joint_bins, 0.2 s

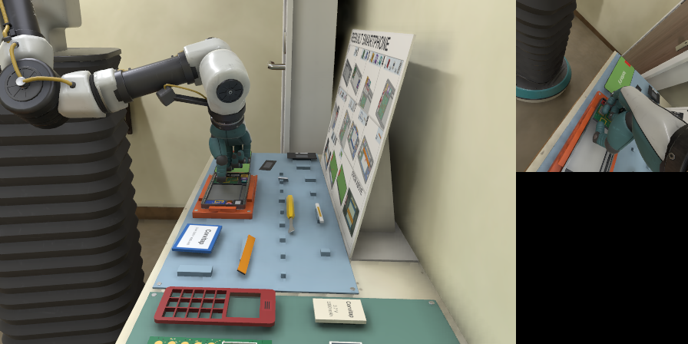R joints 10 32 97 60 -98 -74, 393 -336 837, -2 -16 -99, 12 98 -16, 7, tips 17 30 107, 18 61 105, 6 44 74, -10 40 66, -21 39 60. Torso joints 399. Base. Camera 361 -1104 1132, 12 93 -34, 99 -13 0

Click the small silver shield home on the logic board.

128 128 128 128 128 128 28 128 128 128 128 129 129 128 128 128 128 128 128 128 128 128 128 128 128 128
